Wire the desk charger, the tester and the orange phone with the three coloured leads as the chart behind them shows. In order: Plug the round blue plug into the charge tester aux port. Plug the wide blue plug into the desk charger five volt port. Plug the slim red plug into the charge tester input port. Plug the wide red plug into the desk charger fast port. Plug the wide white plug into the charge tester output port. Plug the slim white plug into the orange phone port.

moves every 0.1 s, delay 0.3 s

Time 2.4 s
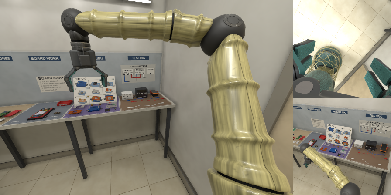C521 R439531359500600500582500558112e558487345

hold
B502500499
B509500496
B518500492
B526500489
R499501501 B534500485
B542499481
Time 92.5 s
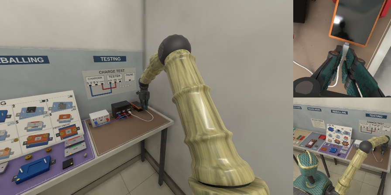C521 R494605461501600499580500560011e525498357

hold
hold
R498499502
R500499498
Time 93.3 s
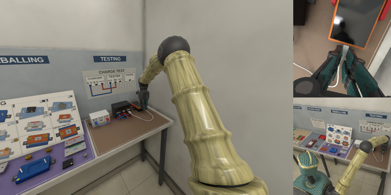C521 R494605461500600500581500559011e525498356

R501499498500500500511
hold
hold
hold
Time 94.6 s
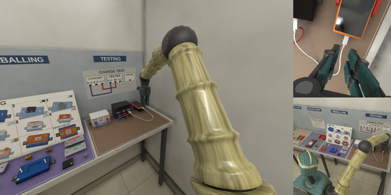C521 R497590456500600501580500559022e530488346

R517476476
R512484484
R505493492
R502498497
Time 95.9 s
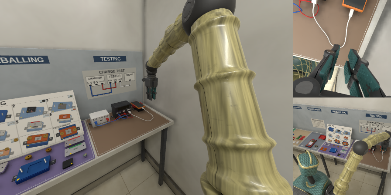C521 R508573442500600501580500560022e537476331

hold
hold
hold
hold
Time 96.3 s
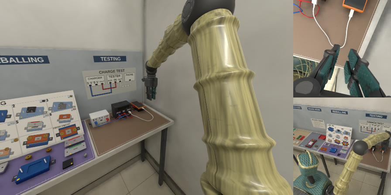C521 R508573442500600501580500560022e537476331

hold
hold
hold
hold
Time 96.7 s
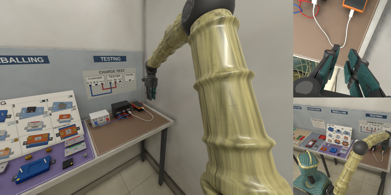C521 R508573442500600501580500560022e537476331

done
